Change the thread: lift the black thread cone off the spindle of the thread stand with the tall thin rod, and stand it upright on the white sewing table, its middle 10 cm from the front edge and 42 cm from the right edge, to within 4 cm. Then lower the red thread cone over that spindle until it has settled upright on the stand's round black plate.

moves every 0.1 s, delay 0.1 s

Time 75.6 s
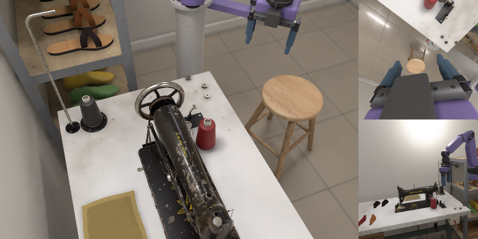C552 R557643422500600500409500542094e520556470

hold
R497501501500501500500
R491502502499502501500
R481504504499504502500
R471507507498506503500
R461509508497507503500
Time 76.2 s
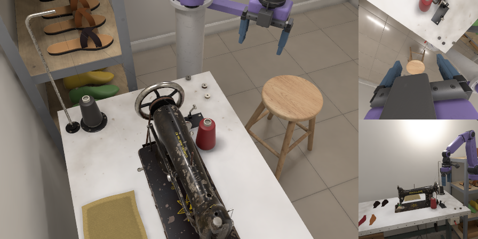C552 R547645424497600497413498549094e516555473

R454511509497508503500
R450512510497509504500
R449513510497509505500
R449513508497510504500
R449513507497510504500
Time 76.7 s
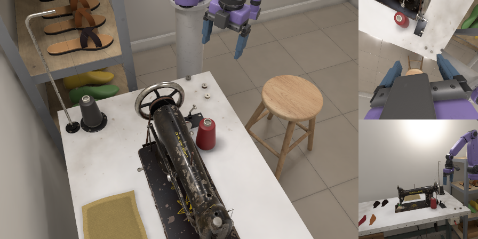C552 R519652429489599493423496564094e505554481

R449514506497510505500
R449514505497510505500
R449514503497510505500
R449515501497510505500
R449516500496511505500
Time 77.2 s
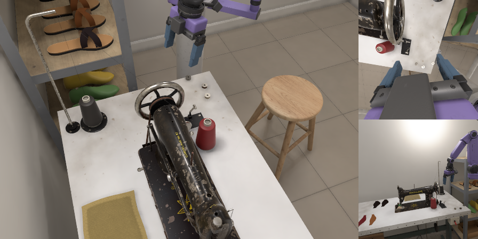C552 R493660431480597490436494576094e498554481

R450516499496511505500
R450516496496511506500
R450517494496512506500
R450518491496512506500
R451518489496512506500
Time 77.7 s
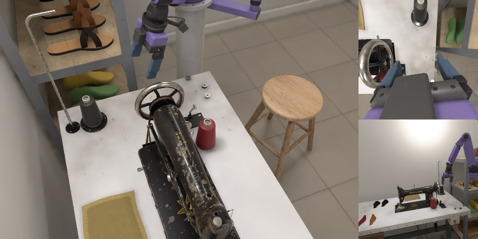C552 R465670429468594489455495589094e489557467

R452518486495513506500
R452519484495513506500
R457518482496512506500
R464515482496511505500
R473511485496508504500
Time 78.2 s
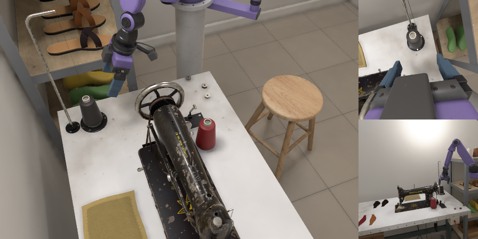C552 R441680421457590491477498597094e475567452

R484507490498505503500
R492503494499503502500
R496501497
R498501498
hold
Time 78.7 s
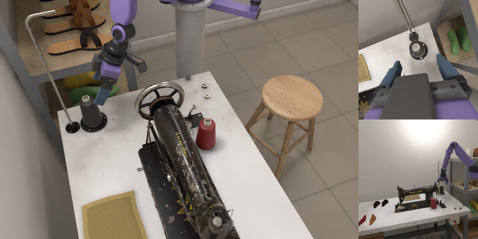C552 R436682418454588492483500598094e472570448

hold
R500500500
R498503500
R495509499500500500494
R490516498
R486522497500500500490
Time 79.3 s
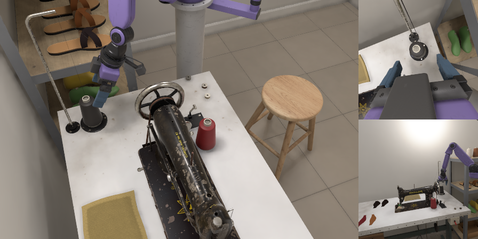C552 R433686418454588492483500598094e469573446

R484526497
R483528497500500500486
R484527497
R485524497
R488518498
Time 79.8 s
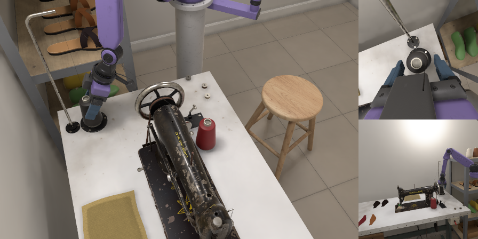C552 R424702416454588492483500599080e459586439

R493511498
hold
R499501500500500500497
R500500500500500500466
R500500500
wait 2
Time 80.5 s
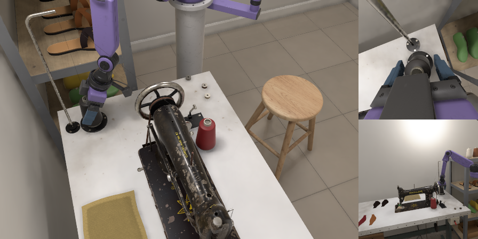C552 R423704416454588492482500598080e457589438

hold
hold
hold
hold
R500499500
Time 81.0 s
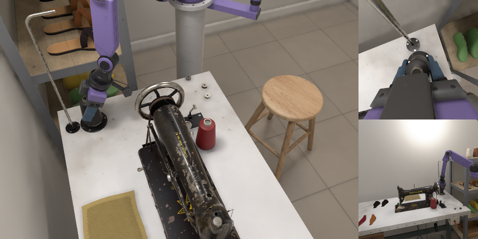C552 R423704416454588492483500598051e457589438

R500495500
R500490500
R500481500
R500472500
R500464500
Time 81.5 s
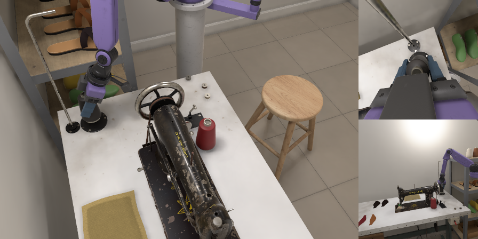C552 R422695416454588492482500598050e460582442

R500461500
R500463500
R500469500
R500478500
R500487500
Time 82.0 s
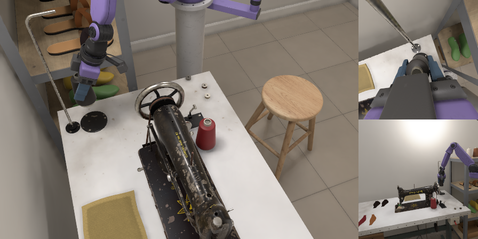C552 R423677416454588492483500598049e466570452

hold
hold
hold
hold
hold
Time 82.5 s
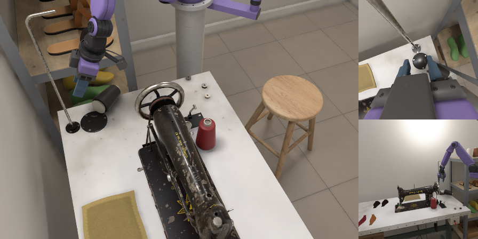C552 R423676416454588492482500598046e466569452

hold
R500500500500500500540
R500500500500500500540
R500500500500500500540
R500500500500500500531
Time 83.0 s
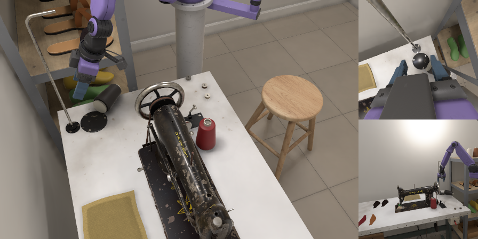C552 R423676416454588492482500598094e466569452

hold
hold
hold
hold
hold
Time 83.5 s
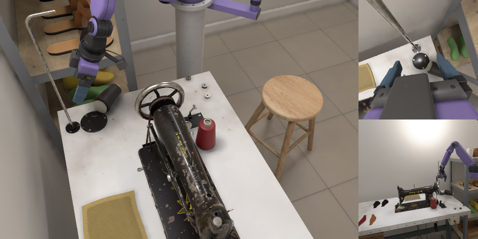C552 R423676416454588492482500598094e466569452

hold
R501501501500499499500
R501503503501498499500
R502505505503496498500
R504507506503494496500
R504509508503493495500
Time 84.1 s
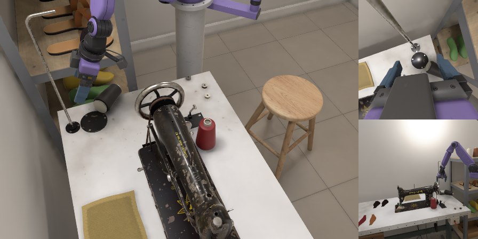C552 R424678418458590492477498597094e465569453

R505510511504491495500
R507511512504489494500e497501500
R507512512504488494500
R509512511503487494500
R509511512502486493500
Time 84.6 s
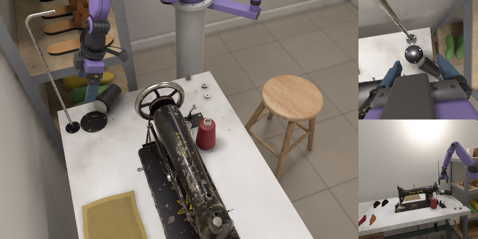C552 R427684423468594491459494591094e462570453

R509511512501485494500e494501503
R509510512500485495500e496502502
R510509511500485495500e494502503
R508508511499485496500e493502504
R507507510498485498500e494502505
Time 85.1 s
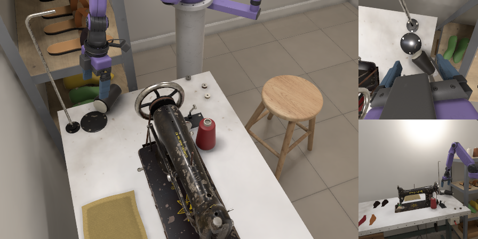C552 R432689430481597485434499575094e458571456

R507506509497486499500e495502505
R506505508497487500500e493502505
R504504508497487501500e493502506
R503503507497488502500e495501506
R503502506497489503500e496501505
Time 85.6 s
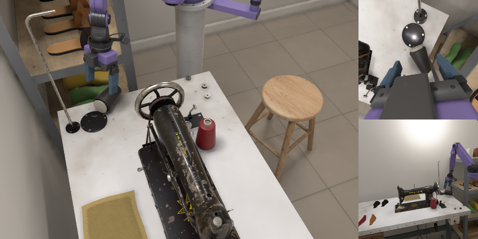C552 R435692435487596474416503554094e455572459

R502501506498491503500
R501501504498493503500
R501501504499495502500
R501500503499496502500
R500500502499497501500
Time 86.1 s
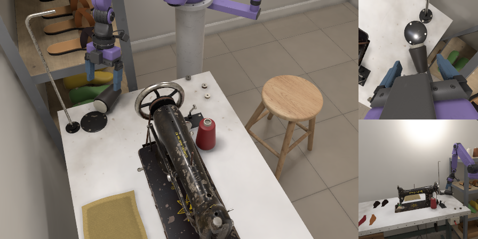C552 R436692437486594469410500543094e454572461

hold
hold
hold
R500504501
R501509502500500501495
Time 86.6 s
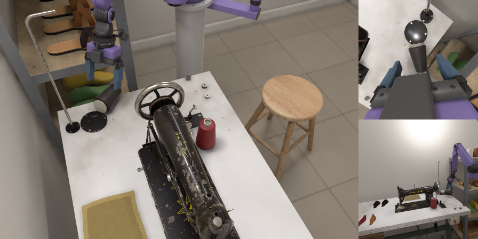C552 R436693437486594469409501542094e453573461

R502516504
R502523505500499500490
R502527506
R502528505500500500496
R502525503
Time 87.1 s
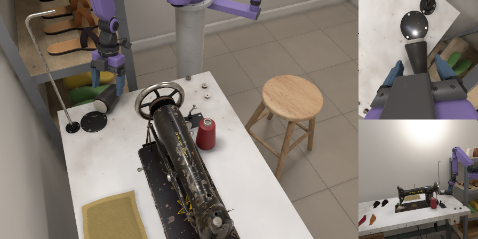C552 R437707440486594469409500541080e445585458

R502522502
R500516502
R500510501
R500505500
hold
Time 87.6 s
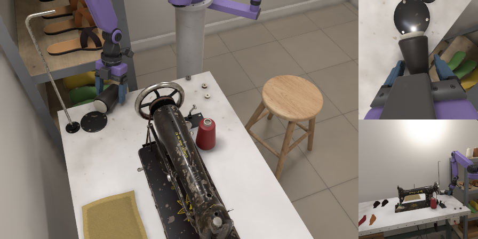C552 R437714441486594469409500541080e441593456

hold
R500500500500500500465
hold
hold
hold
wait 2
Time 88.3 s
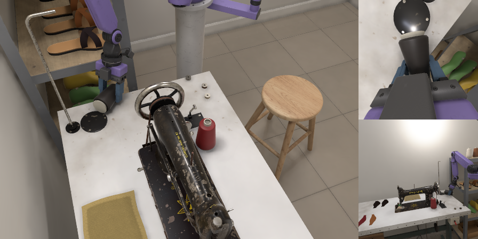C552 R437714441486594469409500541053e441593456

R500499500
R500494500
R500489499
R499481498
R498473497
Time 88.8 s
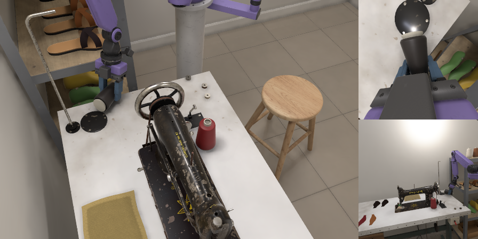C552 R437710440486594469409500541048e444588457

R497466494
R496462492
R496464491
R496468491
R497477493
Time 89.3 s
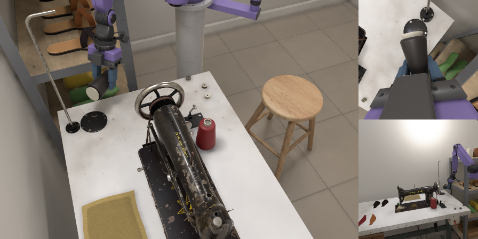C552 R435692437486594469409500541048e455570462

R498486496
R499494498
hold
hold
R502495499501498501500
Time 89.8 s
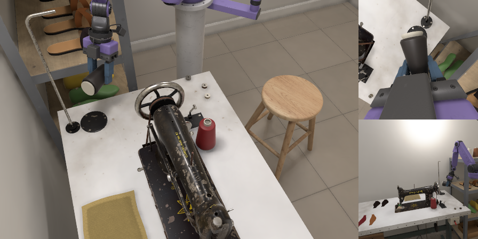C552 R435686435486594469409500541048e457568463

R505489497502496503500
R509480494504494507500
R513473492506491509500
R516469491508489510500
R516468490508488511500
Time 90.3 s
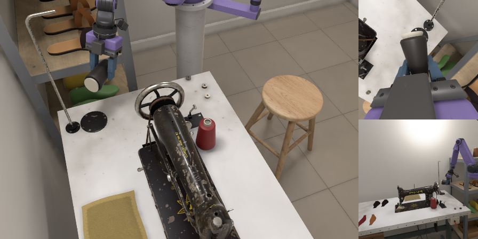C552 R440674432477594476405484527048e473560467

R517469489508489511500
R519471489508489511500
R519472489507488511500
R519473488507488511500
R520475488508488511500
